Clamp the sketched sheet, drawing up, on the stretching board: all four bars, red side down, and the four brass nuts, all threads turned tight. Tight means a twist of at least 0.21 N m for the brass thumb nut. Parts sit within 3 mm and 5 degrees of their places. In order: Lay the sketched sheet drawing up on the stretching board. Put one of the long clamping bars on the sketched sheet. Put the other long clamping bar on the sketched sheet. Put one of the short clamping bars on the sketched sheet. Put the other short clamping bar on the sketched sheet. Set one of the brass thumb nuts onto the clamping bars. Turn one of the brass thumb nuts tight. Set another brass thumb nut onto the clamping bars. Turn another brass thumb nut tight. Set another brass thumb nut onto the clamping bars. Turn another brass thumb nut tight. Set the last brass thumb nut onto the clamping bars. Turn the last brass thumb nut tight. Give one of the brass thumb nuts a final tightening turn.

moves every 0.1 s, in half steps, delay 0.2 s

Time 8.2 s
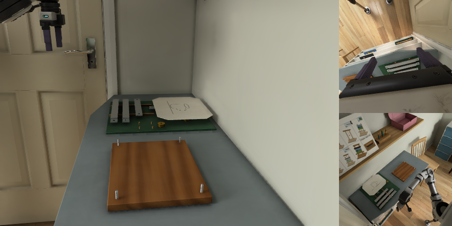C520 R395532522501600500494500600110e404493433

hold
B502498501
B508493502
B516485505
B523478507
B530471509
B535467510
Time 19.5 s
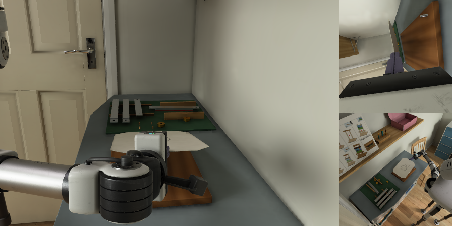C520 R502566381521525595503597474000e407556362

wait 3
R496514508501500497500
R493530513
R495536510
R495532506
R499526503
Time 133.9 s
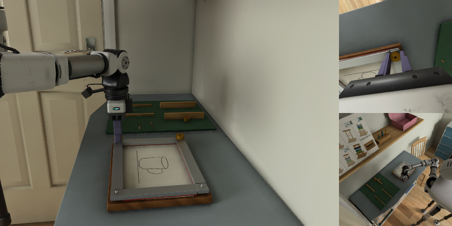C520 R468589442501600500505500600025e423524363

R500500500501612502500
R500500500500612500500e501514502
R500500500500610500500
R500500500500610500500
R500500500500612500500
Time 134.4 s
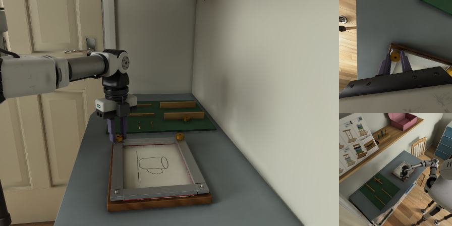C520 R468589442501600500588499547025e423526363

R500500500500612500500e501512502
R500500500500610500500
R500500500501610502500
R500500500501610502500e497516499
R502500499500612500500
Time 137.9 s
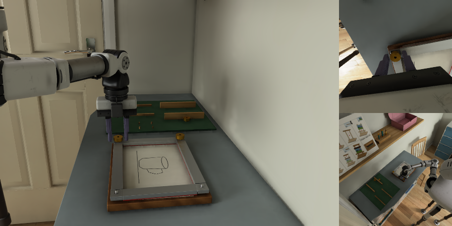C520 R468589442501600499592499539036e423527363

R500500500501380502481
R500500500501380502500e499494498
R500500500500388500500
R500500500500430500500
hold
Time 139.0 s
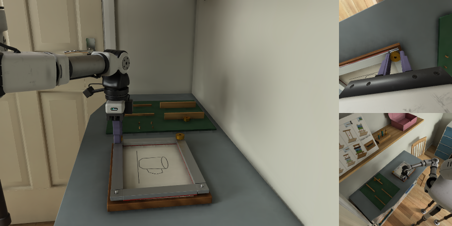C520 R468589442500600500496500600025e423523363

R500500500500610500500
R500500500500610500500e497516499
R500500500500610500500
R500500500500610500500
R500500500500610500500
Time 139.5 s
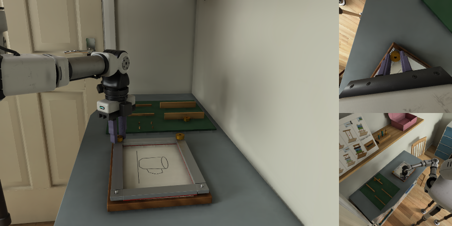C520 R468589441501600500572500569025e423526363

R500500500500610500500
R500500500500610500500e501514502
R500500500500610500500
R500500500500610500500
R502500499500610500500
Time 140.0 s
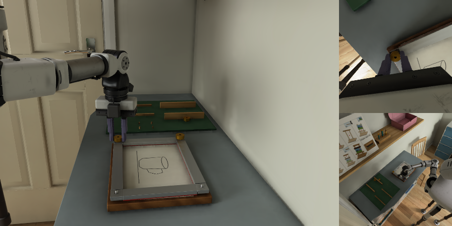C520 R467589441501600500596499474025e422529363

R502500499501610502500e501514502
R502500499500610500500
R502500499500610500500
R502500499500610500500e498518501
R502500499500610500500
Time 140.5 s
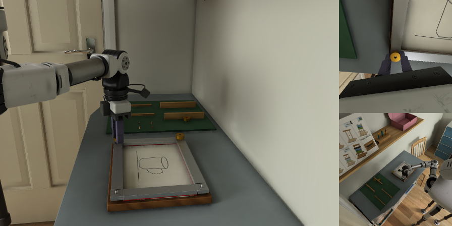C520 R467589441501600499527499404025e422531363

R502500499500610500500
R502500499500610500500
R502500499500610500500e499522503
R502500499500610500500
R502500499500612500511
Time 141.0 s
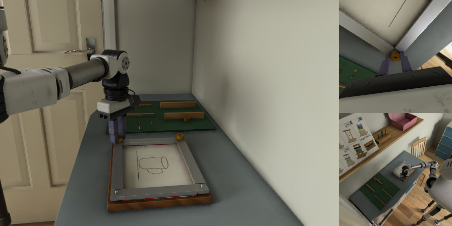C520 R467589442501600499432500427025e422536363

R502500499500612500500
R502500499500594500500
R502500499500514500500
R502500499500428500500e499494496
R500500500500388500500
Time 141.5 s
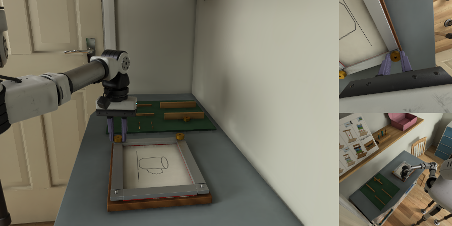C520 R468589441501600499400501508033e422539364

R498500501500382500500
R498500501500380500500
R500500500500380500500
R500500500500380500500e499488496
R500500500500380500500
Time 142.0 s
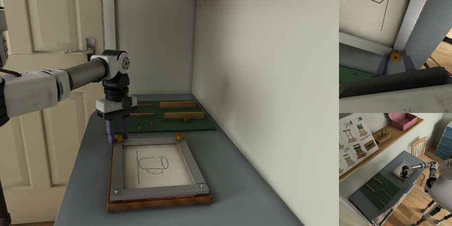C520 R468589442501600499442500419036e422534363

R500500500500380500500
R500500500500380500500
R500500500500380500500e499492498
R500500500500380500500
R500500500500380500500
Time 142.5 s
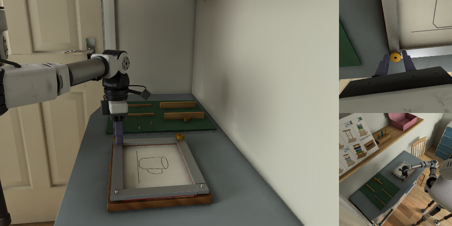C520 R468589441501600499548499412036e423530363

R500500500500380500500
R500500500501380502500e499494498
R500500500501380502500
R500500500500380500500
R499500498500380500500
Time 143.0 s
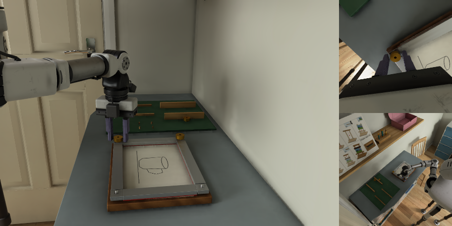C520 R468589442500600499600500506036e423527363

R500500500502380499500
R500500500502380499500e497492499
R500500500500380500500
R500500500500380500481e503494501
R500500500500380500500
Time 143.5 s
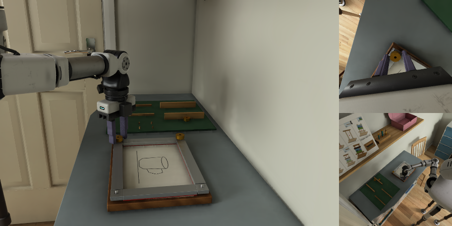C520 R468589441501600500538500593036e423524363

R500500500500388500500
R500500500500430500500
hold
R499500498500496500500
hold
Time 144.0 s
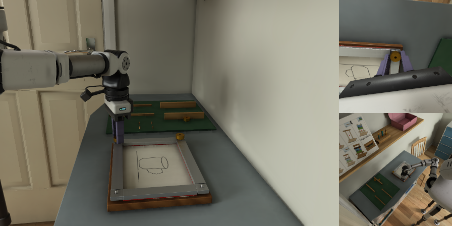C520 R468589442500600500453500589027e423522363

hold
hold
R500500500500550500500e500510500
R500500500500600500500
R500500500500618500500
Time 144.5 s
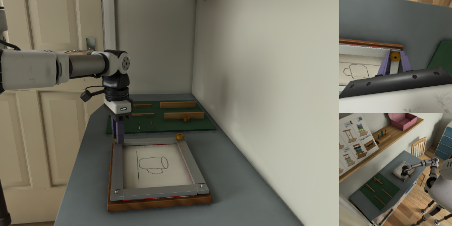C520 R468589442501600500466500594026e423523363

R500500500500618500500e501508502
R500500500500618500500
R500500500500620500500e501514502
R500500500500620500500
R500500500501620502500
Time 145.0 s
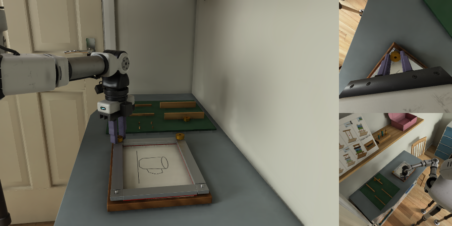C520 R468589441501600500569499572026e423525363

R500500500501618502500
R500500500500618500500e501512502
R500500500500620500500
R500500500500620500500
R500500500501618502500e501518504
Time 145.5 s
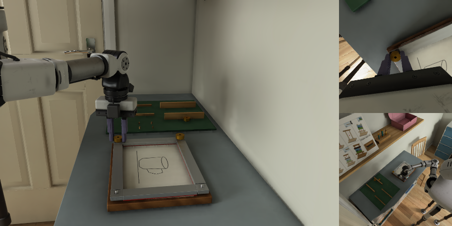C520 R467589441501600500595499470026e422528363

R502500499501618502500
R502500499500620500500
R502500499500620500500
R502500499500620500500e498520501
R502500499500620500500
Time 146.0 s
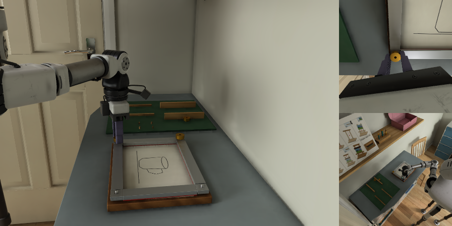C520 R467589441501600500516499401026e422531363

R502500499500620500500
R502500499500620500500
R502500499500618500500e499522504
R502500499500618500510
R502500499500620500500
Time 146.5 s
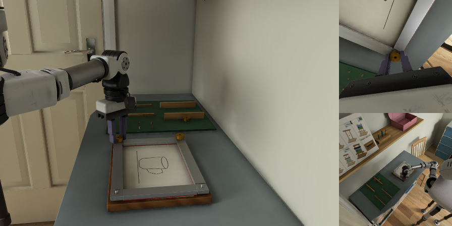C520 R467589442501600500418500442026e422537363

R502500499500610500500
R502500499500556500500
R500502500500496500500
R500502500500468500500
R500500500500462500500
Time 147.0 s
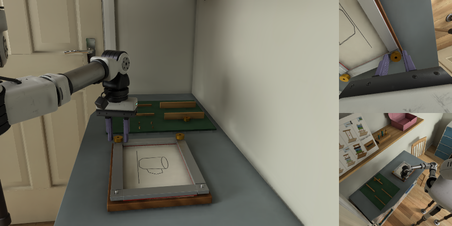C520 R468590441501600500400501503036e422539364

R500498500500460500500e500500500
R498500501500456500500
R500500500500430500500
R500500500500402500500
R500500500500390500500
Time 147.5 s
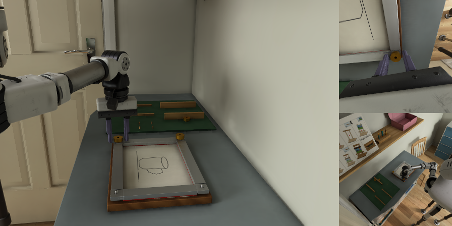C520 R468589441501600500409501458036e422538363

R500500500500386500500e502486499
R500500500500384500500
R500500500500384500500
R500500500500386500500
R500500500500386500500e499490496
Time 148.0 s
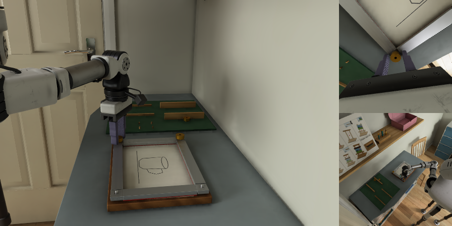C520 R468589441501600499492500400036e422533363

R500500500500386500500
R500500500500386500500
R500500500500386500500
R498500501500384500500e500492500
R500500500500384500500
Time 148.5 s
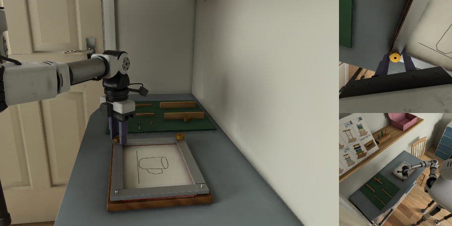C520 R468589441501600499584499445036e423528363

R500500500500386500500
R499500498500386500500
R500500500501386502481e499496498
R500500500501386502500
R500500500500392500500
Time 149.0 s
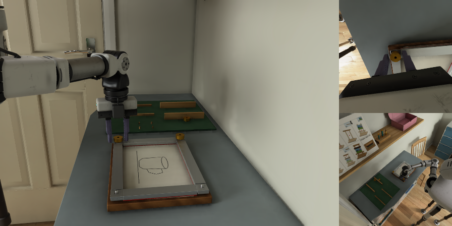C520 R468589441501600499588500548036e423526363

R500500500500432500500
R500500500500476500500
hold
hold
hold
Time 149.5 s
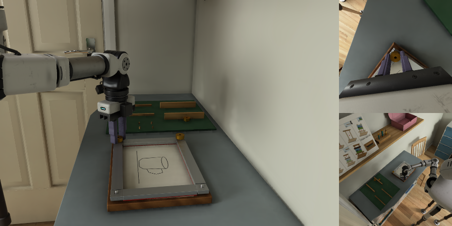C520 R468589441501600499552500585026e423524363

hold
R500500500500528500500
R500500500500556500500
R500500500500568500500
R500500500500566500500e497510497
R500500500500550500500
R500500500500532500500
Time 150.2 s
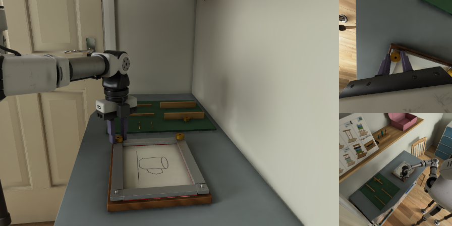C520 R468589441500600499583500555027e423525363

R500500500500522500500
R500500500500518500500
R500500500500518500500
R500500500500522500500
R500500500500534500500
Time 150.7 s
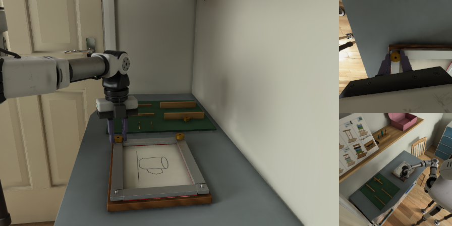C520 R468590441500600499594500535026e423526363

R500500500500548500500
R502500499500556500500e497514499
R500500500500490500500
hold
hold
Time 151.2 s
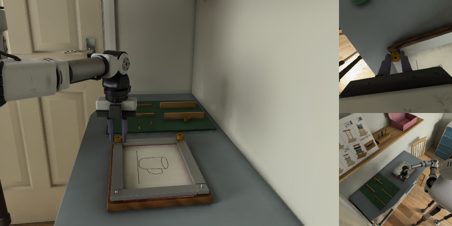C520 R468590442500600500599500511025e423527363

hold
hold
R500500500500512500500
R500500500500524500500
R500500500500522500500
hold
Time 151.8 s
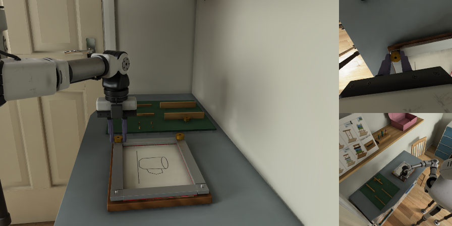C520 R467590442500600500599500511025e423527363

hold
R500500500500504500515
hold
hold
hold
hold
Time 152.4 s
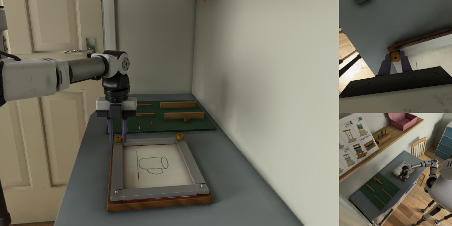C520 R468590442501600500600499507026e423527363

hold
hold
hold
R503480503
R509462510
R524468528500498500500
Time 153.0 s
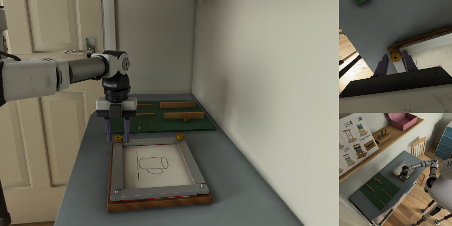C520 R468588442501600500600499506040e423526363

R541486550500496500500
R557496568500496500500
R565498578500496500500
R568498581500494500500
R568500581500494500500
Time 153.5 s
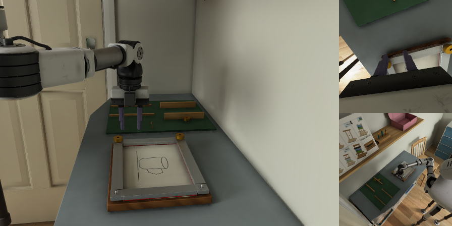C520 R480583456500600500600500508040e440524375

R568500581500496500500
R568500581499496498500
R568500581501494497500
R568500581502494499500
R568500583500494500500
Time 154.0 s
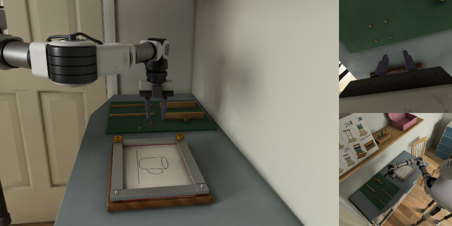C520 R498583478500600499599500513040e457523398

R568500583499494498500
R570500581
R569500579501496497500
R570500581501494497500
R567500579501494497500
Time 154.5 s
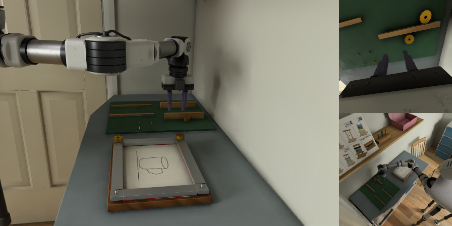C520 R516582501500600500598500518040e467523425

R557506568499496498500
R546512553499496498500
R534522533
R521528519
R511520507
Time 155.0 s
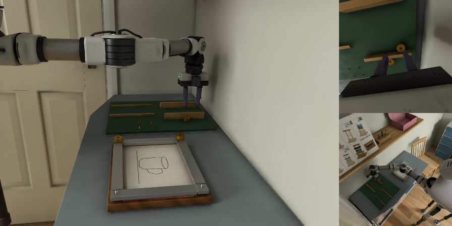C520 R530585518500600500598500522040e468525451

hold
hold
hold
hold
hold
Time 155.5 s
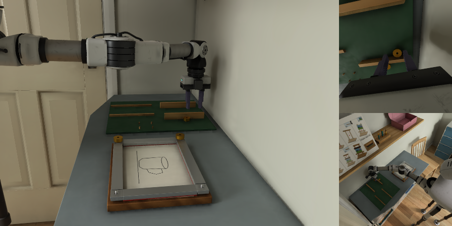C520 R531587519501600500598499522040e468526453

hold
R506516498
R509530495
R507536496
R504532499
R500518500
hold
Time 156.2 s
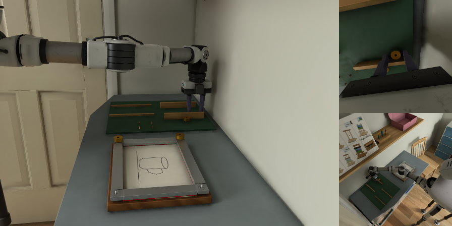C520 R533593518501600500598500522040e468529455

R500500500
R500500500500500500473
hold
hold
hold
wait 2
